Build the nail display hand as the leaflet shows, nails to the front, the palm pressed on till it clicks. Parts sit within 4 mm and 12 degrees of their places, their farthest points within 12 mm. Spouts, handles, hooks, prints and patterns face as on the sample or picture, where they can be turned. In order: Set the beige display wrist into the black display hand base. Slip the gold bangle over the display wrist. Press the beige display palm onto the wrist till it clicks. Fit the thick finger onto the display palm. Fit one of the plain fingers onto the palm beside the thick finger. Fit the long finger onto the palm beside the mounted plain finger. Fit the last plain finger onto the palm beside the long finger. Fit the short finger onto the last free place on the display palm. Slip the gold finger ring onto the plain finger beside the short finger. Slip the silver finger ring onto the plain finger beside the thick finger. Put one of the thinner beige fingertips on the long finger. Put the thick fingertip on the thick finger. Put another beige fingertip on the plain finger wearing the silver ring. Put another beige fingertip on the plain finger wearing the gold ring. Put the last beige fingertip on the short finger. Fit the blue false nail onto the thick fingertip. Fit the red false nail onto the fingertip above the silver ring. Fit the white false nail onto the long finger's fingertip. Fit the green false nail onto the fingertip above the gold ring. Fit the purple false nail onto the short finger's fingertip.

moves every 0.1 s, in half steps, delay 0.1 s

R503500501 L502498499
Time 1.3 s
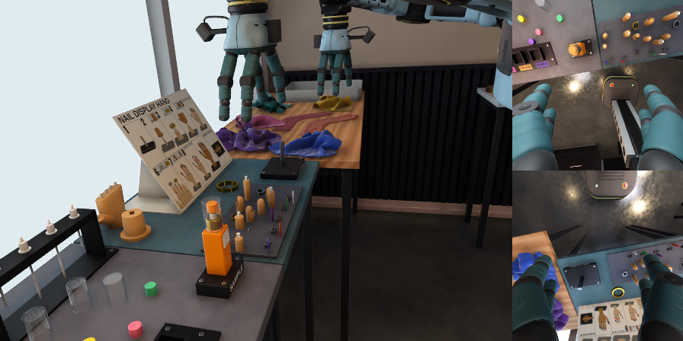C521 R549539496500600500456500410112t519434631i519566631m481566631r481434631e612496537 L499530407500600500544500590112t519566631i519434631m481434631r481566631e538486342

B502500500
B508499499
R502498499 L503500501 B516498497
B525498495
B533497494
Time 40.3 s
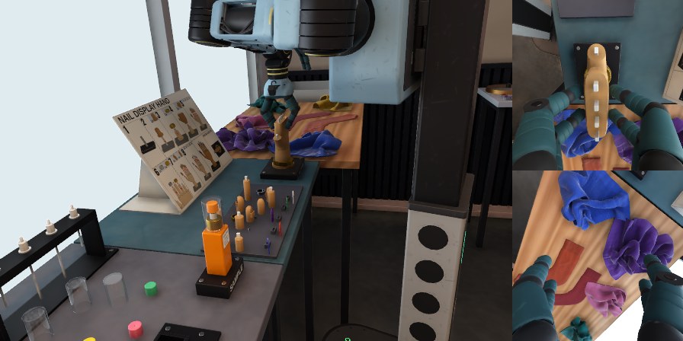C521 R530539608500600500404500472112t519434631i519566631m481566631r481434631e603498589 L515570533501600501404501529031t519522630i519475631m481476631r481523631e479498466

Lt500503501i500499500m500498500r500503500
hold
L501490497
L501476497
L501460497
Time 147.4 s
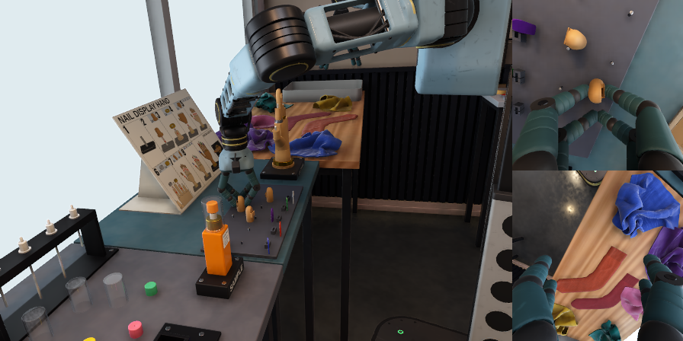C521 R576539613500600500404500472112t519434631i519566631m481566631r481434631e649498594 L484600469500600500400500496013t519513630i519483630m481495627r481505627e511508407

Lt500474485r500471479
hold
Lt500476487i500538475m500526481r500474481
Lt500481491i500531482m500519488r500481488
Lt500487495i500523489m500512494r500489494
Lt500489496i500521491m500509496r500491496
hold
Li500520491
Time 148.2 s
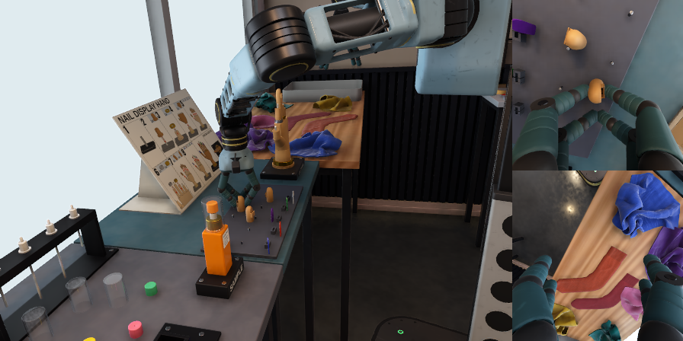C521 R576539613500600500404500472112t519434631i519566631m481566631r481434631e649498594 L484600469500600500400500496014t519514630i519483631m481495627r481506627e511508407

L502498500
Li500519492m500508496r500492496
Lt500489496i500518493
hold
Lm500507497r500493497
hold
L502494498500502500500t500490496i500517493
L502484500m500507497
L504470504500514500500r500494497
L508460512498534500500m500506497
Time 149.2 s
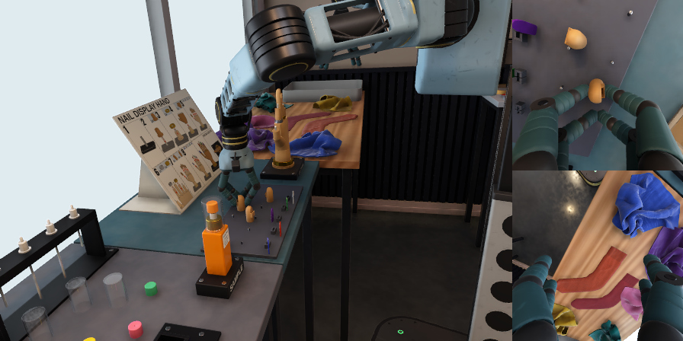C521 R576539613500600500404500472112t519434631i519566631m481566631r481434631e649498594 L485599469500600500400500497015t519514630i519483631m481494628r481506628e511508407

L515456520494556500500
L519458525492570500500
L521460527492578502500e493480524
L521462527492580504500t500489496i500518492m500508496r500492496e493476524
L521462527494580504500t500487495i500521491m500511495r500489495
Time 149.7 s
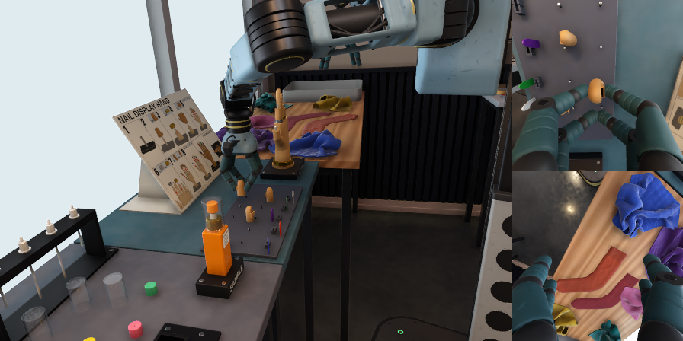C521 R576539613500600500404500472112t519434631i519566631m481566631r481434631e649498594 L487591473498600496407500535015t519514630i519483631m481494628r481506628e510505409

L523464529494580504500t500485493i500524488m500514492r500486492
L521466529494580504500t500483492i500527486m500517490r500484490
L521468527494580506500t500481491i500530484m500519488r500481488
L521468527496580506500t500479490i500533481m500522486r500478486
L521468527498580508500t500479489i500534480m500523485
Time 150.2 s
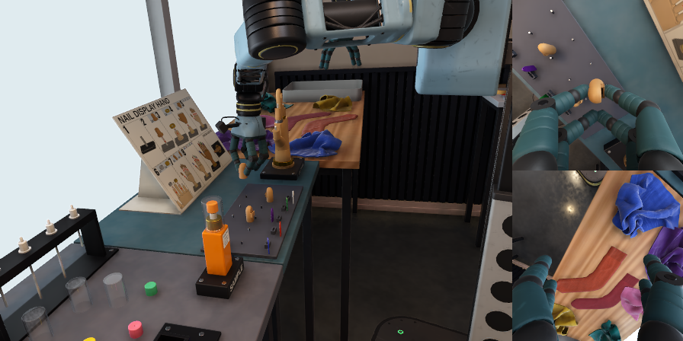C521 R576539613500600500404500472112t519434631i519566631m481566631r481434631e649498594 L491583480492599494444500583014t519513630i519483631m481495627r481505627e509500413

L521470527498582508500e498482512
L523470527498582508500e500478506
L521470527500582508500
L521472527502580508500t500479489i500535479r500477485
L521472525502580506500
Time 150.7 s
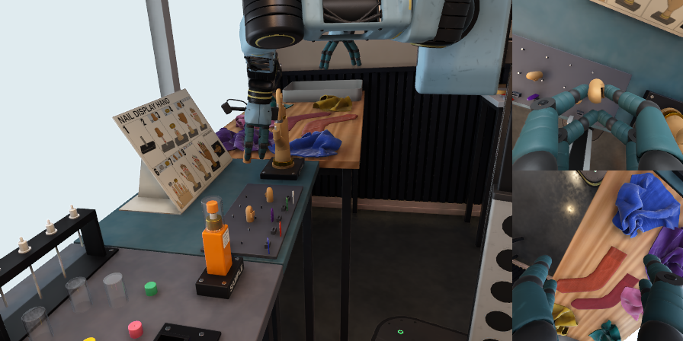C521 R576539613500600500404500472112t519434631i519566631m481566631r481434631e649499594 L496577487484599500502500600013t519513630i519483631m481495627r481505627e509496414

L521472525502580506500
L521472525504580506500
L521472527504580508500
L519474527506580506500e502490494
L519476527506582506500e502490494
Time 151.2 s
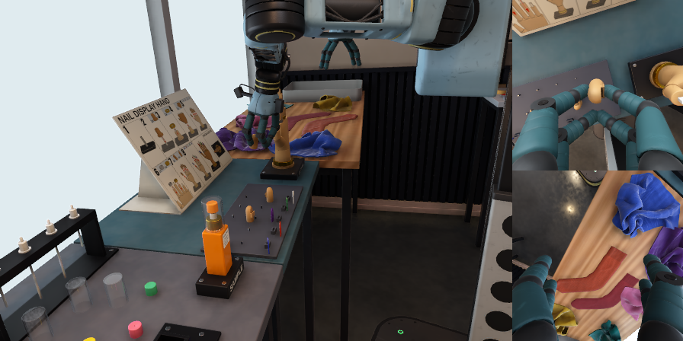C521 R576539613500600500404500472112t519434631i519566631m481566631r481434631e649499594 L500571493482598513558500581013t519513630i519483631m481495627r481505627e510495412

L519476527508582504500e502492494
L519476527508582504500
L519476527508580502500
L519478527508580502500
L519480529508582502500
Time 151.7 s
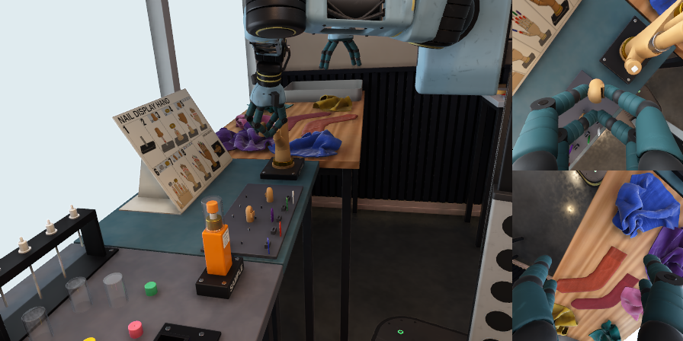C521 R576539613500600500404500472112t519434631i519566631m481566631r481434631e649498594 L504566500491596526594499533013t519513630i519483631m481495627r481505627e510493411

L519482531510582500500
L517488529508574500500
L515494524508558500500
L510500516504540500500
hold
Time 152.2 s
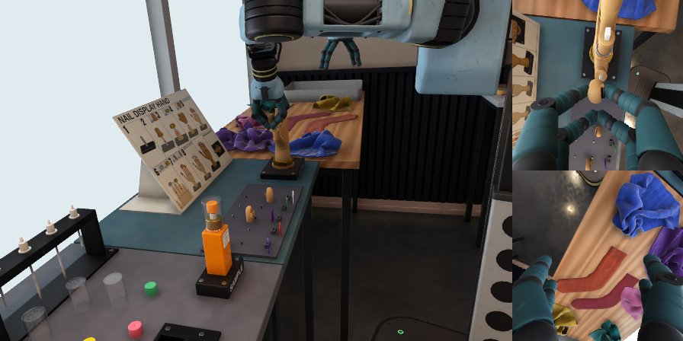C521 R576539613500600500404500472112t519434631i519566631m481566631r481434631e649498594 L508562507508594532597499477013t519513630i519483631m481495627r481505627e509495414

Lt500484493i500528485m500516490r500484490
L502500498502502500500t500490497i500520491m500508496r500492496
Lt500491497i500518492m500506497r500494497
hold
Li500517493r500494497
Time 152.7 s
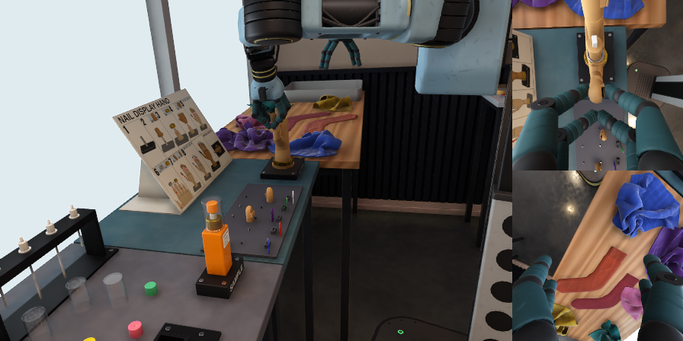C521 R576539613500600500404500472112t519434631i519566631m481566631r481434631e649498594 L509563508511594532595500468014t519514631i519483630m481494628r481506627e509496415

L502500498
L502504500498500496500
L502508500498502496500
L502512502
L502514504500500500500t500491497i500516494m500506498r500494498
L504516504500496500500
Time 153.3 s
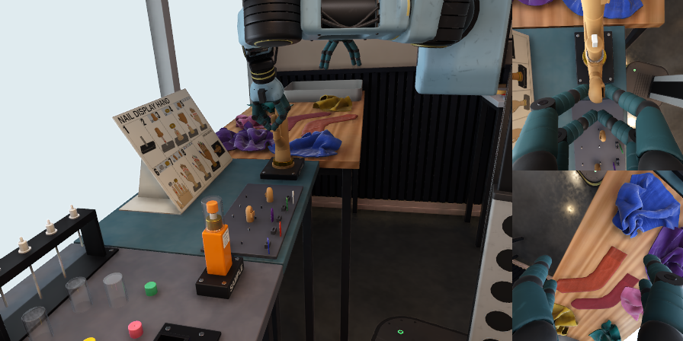C521 R576539613500600500404500472112t519434631i519566631m481566631r481434631e649498594 L509564508513594531595497468014t519514631i519483630m481494628r481506627e509497416

L504514502
Lt500489495i500519492m500509495r500492495
Lt500487495i500521491m500511494r500489494
Lt500486494i500523489m500513493r500487493
Lt500483493i500527487m500516491r500484491
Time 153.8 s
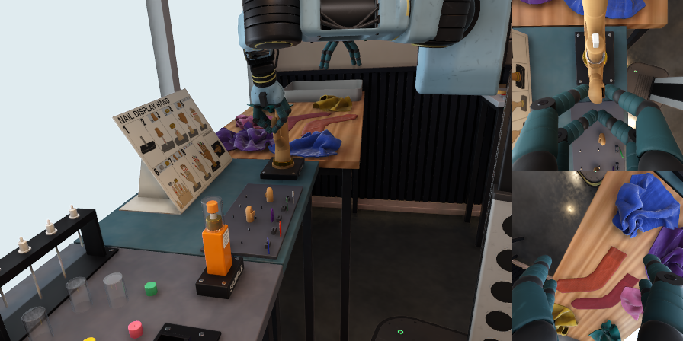C521 R576539613500600500404500472112t519434631i519566631m481566631r481434631e649498594 L509566509513594532595498469014t519514630i519484630m481494628r481506628e509498417

Lt500481491i500530484m500519488r500481488
L502506500t500480490i500531482m500521486r500480487
L502510500i500531483m500520487e498498512
L502514502i500532482r500480487
L502516502t500479490i500533481m500522486r500478486
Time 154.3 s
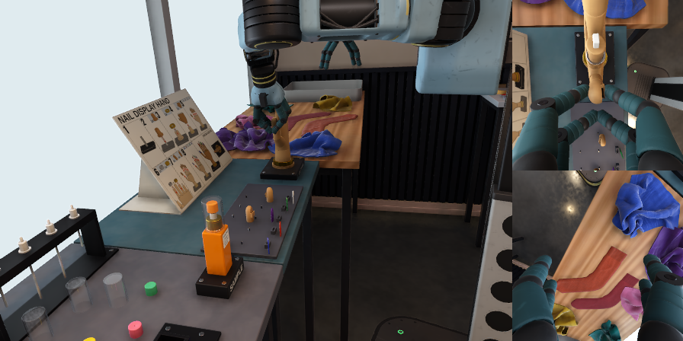C521 R576539613500600500404500472112t519434631i519566631m481566631r481434631e649498594 L509567509513594532595498469013t519513630i519484630m481495627r481505627e509498417

L504516504i500534480m500523485r500477485
Lt500478489i500535479m500524484r500476484
L502516504
Lt500477488i500534480m500524483
hold
Lt500476487i500536478m500525482r500475482
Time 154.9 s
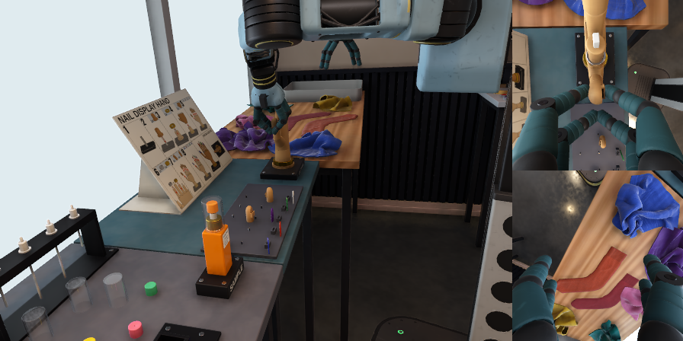C521 R576539612500600500404500472112t519434631i519566631m481566631r481434631e649497594 L509567510513594533595498469013t519513630i519484630m481495627r481505627e509498418

L502512502t500475486i500537477m500526481r500474481
L502506498m500527480
L502502498t500487495i500521491m500515492r500486492
Lt500500501i500500499m500499500r500501500
Lt500502500i500498500m500498500r500502500
Lt500504500i500496500m500496500r500504500
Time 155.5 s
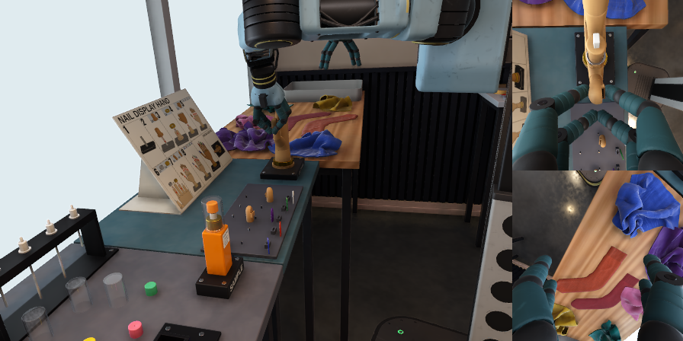C521 R576539613500600500404500472112t519434631i519566631m481566631r481434631e649497594 L509567509513594532595497469016t519515630i519483630m481494628r481507628e509497418

Lt500504499i500496500m500496500r500504500
hold
Lt500502500m500494501r500505501
Lt500502501i500501501m500492502r500508502
L500492494i500501501m500491502r500508503
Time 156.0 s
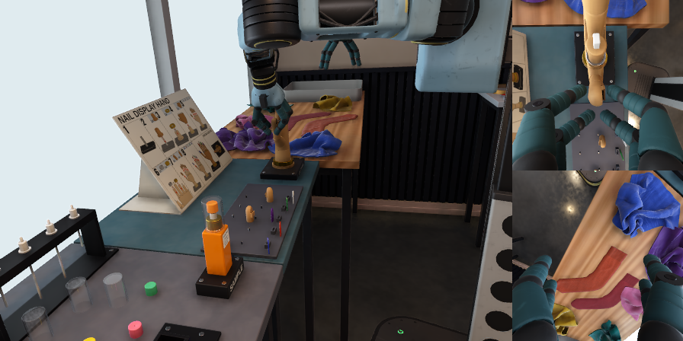C521 R576539613500600500404500472112t519434631i519566631m481566631r481434631e649497594 L509567510513594531595497469024t519519630i519479630m481488628r481512628e509497418

L500478490t500502501i500500501m500493502r500507502
L498464484r500505502
L497452480m500497501
L493454472498498500500
L489464464496496502500
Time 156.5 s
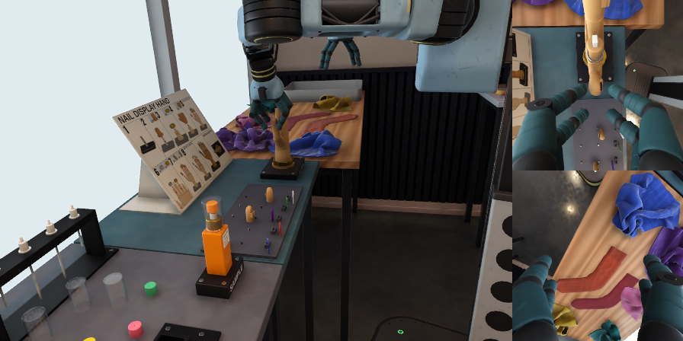C521 R576539613500600500404500472112t519434631i519566631m481566631r481434631e649497594 L509561507513594531595498469026t519521631i519479631m481480631r481520631e509496415

L482484445492492502500r500501500
L476502421486486504500
L469518399480482505500
L464528385478480505500e520502437
L462534381476478505500e522502439
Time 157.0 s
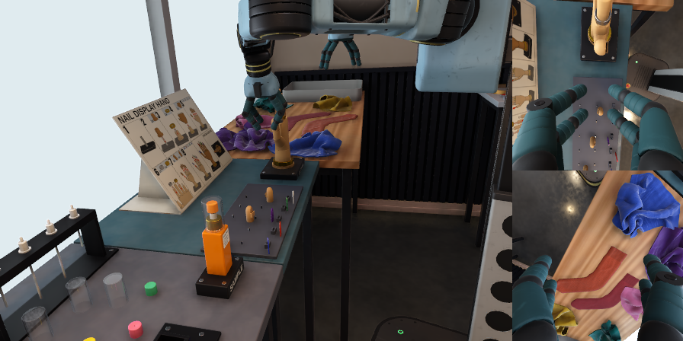C521 R576539613500600500404500472112t519434631i519566631m481566631r481434631e649497594 L504560492508597524598498478026t519521631i519479631m481479631r481521631e511494406

L462540381476478505500e524504441
L462542381474476505500
L462544383474476503500
L462546383474478503500
L462548383474478503500
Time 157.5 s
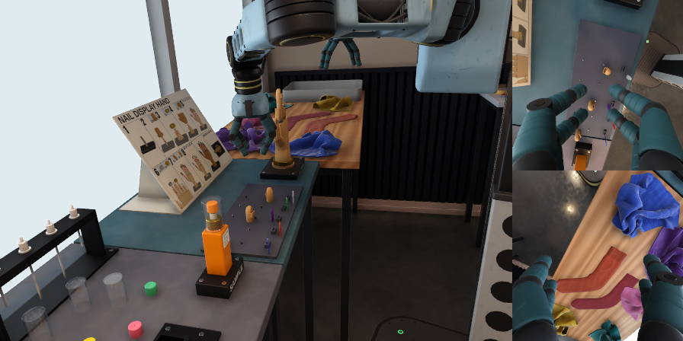C521 R576539613500600500404500472112t519434631i519566631m481566631r481434631e649498594 L495568467502600508600498495026t519521631i519479631m481479631r481521631e517496392

L462548383474478501500
L462548383474478501500
L462550385474478499500
L460550385474478499500e510510486
L463550389474478499500e502508494
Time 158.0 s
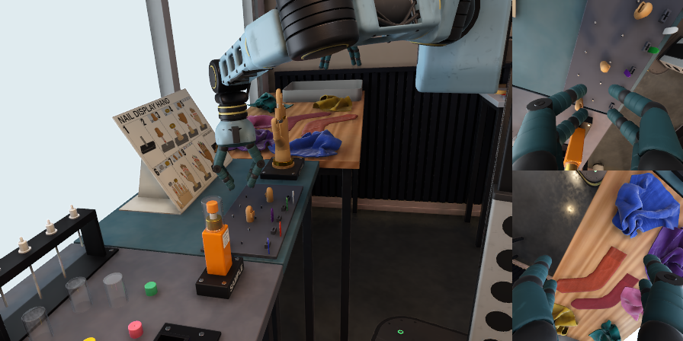C521 R576539613500600500404500472112t519434631i519566631m481566631r481434631e649498594 L487579442502599490599499512026t519521631i519479631m481479631r481521631e522499385

L465548395476480499500e502506498
L471540411480482499500e498506502
L478530433486486498500
L487518456490492500500
L493508478
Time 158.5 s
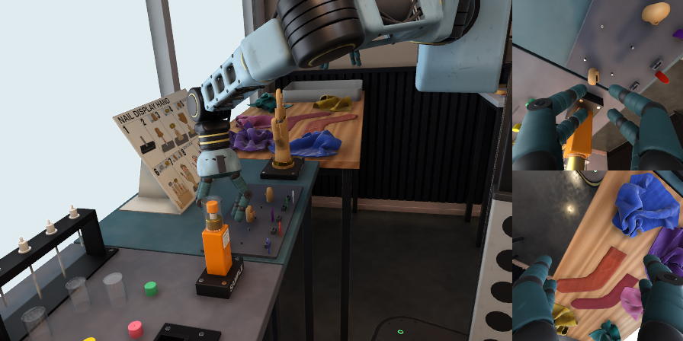C521 R576539613500600500404500472112t519434631i519566631m481566631r481434631e649497594 L480588422507597477597499526026t519521631i519479631m481479631r481521631e522501384

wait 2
L502498500500500500500
hold
L502506500
L502520500
L502534500
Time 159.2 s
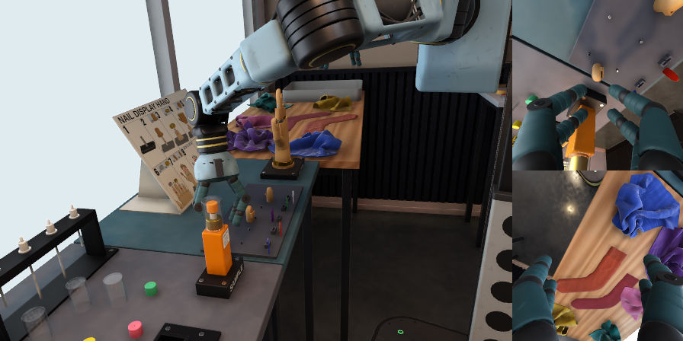C521 R576539613500600500404500472112t519434631i519566631m481566631r481434631e649497594 L479589421507597475597500526026t519521631i519479631m481479631r481521631e522501384

L502542500
L502542500
L502540498
L502530498
hold
